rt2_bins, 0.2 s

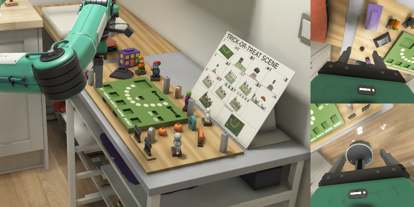R 479 -144 1072, 0 0 -100, 0 -100 0, 110. L 560 522 979, 0 -1 -100, 41 -91 0, 68. Base. Camera 393 -1574 1709, 16 88 -45, 99 -16 5

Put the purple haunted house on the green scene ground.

0 128 128 128 128 128 128 0 126 135 111 128 128 131 97 128 128 128
